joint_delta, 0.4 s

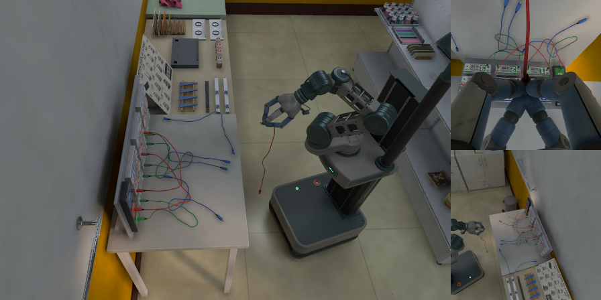R joints 3 54 -52 132 -55 52 -34, 489 -58 1170, 68 -13 -72, 63 61 49, 3, tips 0 -14 156, 14 0 156, 0 8 153, -9 0 153. Torso joints 578. Base. Camera 1003 763 2189, -23 -56 -79, -94 33 4

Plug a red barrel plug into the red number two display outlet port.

R804224532353359459643497t500525483i462500468m500467472r533500472 B500500500
